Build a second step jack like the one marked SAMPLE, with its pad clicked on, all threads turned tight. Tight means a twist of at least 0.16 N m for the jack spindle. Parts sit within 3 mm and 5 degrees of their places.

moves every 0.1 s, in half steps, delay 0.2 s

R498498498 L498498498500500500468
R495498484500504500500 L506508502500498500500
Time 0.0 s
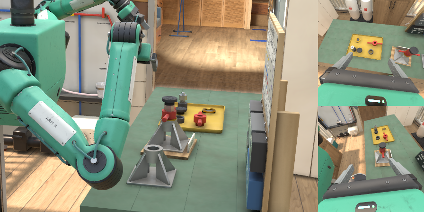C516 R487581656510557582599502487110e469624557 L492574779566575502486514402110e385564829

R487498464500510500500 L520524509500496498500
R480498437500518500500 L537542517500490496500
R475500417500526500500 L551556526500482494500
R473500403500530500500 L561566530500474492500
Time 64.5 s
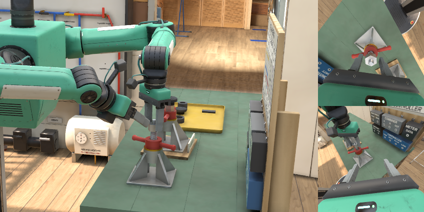C516 R490602587553557563576500436078e378559512 L501626639500600500440499580050e506568732

L498498502500390500500
L498498502498390498500
L498498502498388498500e498482496
L498498502498388500500
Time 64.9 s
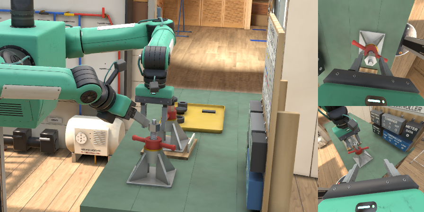C516 R490602587553557563576500436078e378559512 L501626639500600500401500512050e506566732

L498498504500390500500
L498500504500390498500
L500498502500390498500
L498498502498388500500
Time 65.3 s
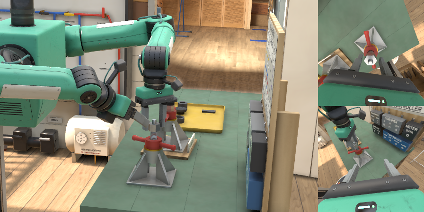C516 R490602587553557563576500436078e378558512 L501626639500600500423500436050e506563732

L498498502498388500500
L498498504500388498500
L498498504500390498500e496478496
L498498502500390500500
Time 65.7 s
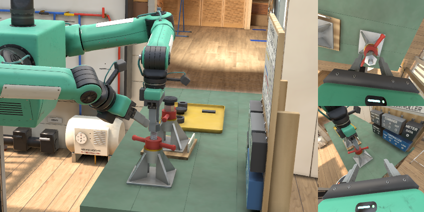C516 R490602587553557563576500436078e378558512 L501626639500600500494500400050e505560732

L498498502498396500469
L498500504500428500500
L498498504500472500500
L498498502500534500500
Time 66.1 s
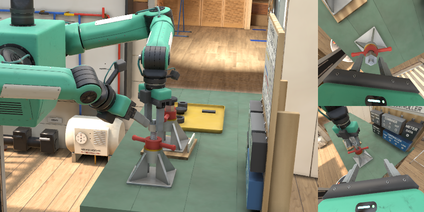C516 R490602587553557563576500436078e378558512 L501626639500600500564500424036e505556731

L498500502500584500500
L498502502500608500500
L498502502500612500500
L498504500502612500500
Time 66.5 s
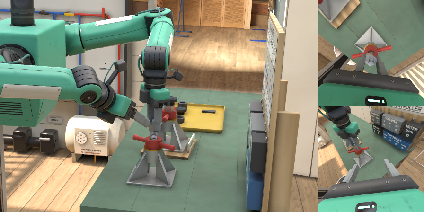C516 R490602587553557563576500436078e378558512 L502626639500600500536500407031e505557731

L498504500502612500500
L498504500502612502500
L496506502500612502500
L496506502500612502500
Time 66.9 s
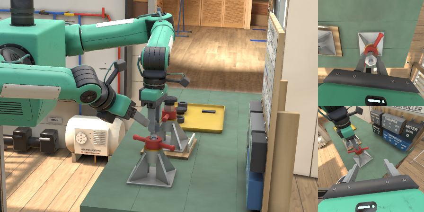C516 R490602587553557563576500436078e378558512 L502626639500600500457500410031e506561731

L496506502500612502500e502514500
L496506500502612502500
L496506500502612500500
L496506502502614500500
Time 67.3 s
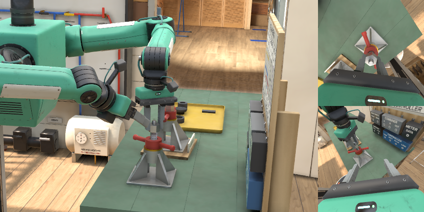C516 R490602587553557563576500436078e378558512 L502626639500600499405500470031e506564732

L496506502500614502500
L496506502502612502500
L496506502502612500500
L496506502502612500500
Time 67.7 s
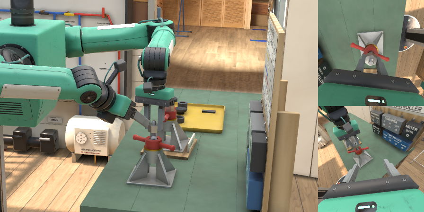C516 R490602587553557563576500436078e378558512 L502627639500600500413500549031e506567732

L496506502500612502500
L496506502500612502500
L496506502502612500500
L496506502502612500500
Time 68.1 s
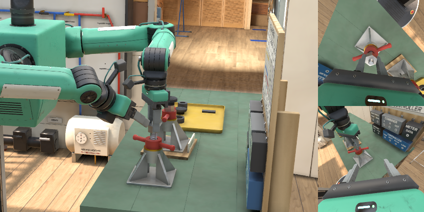C516 R490602587553557563576500436078e378558512 L502627639500600500477500597031e507570732

L498506502502614500500
L498506504500612500500
L498506504500612500500
L498506504502612500500
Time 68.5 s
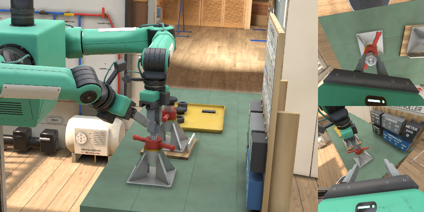C516 R490602587553557563576500436078e378558512 L502627639500600500555500583031e507572732

L498504502502606500519
L498502502500568500500
L498498504
L498494504500504498500
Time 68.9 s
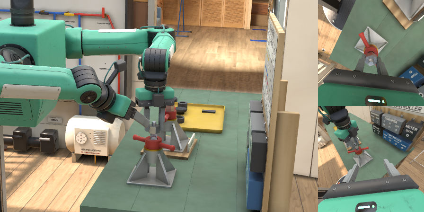C516 R490602587553557563576500436078e378558512 L502628639499600500598501522044e507573732

hold
hold
hold
hold
